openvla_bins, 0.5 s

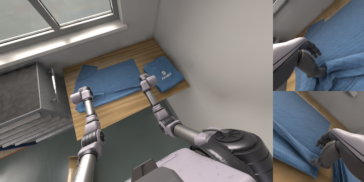R 58 -87 893, 0 36 93, -40 -86 33, 44, tips 15 17 124, 23 76 126, 5 76 125, -13 77 121, -34 77 109. L -435 24 849, 0 36 93, 40 86 -33, 44, tips 15 -17 125, 23 -76 125, 5 -76 125, -13 -77 122, -34 -77 110. Base. Camera 830, 0 -36 -93

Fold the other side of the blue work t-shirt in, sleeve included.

125 120 130 128 128 128 118 128 128 128 128 128 128 128 128 128 128 128 128 128 128 128 124 120 130 128 128 128 117 128 128 128 128 128 128 128 128 128 128 128 128 128 128 128 128 128 128
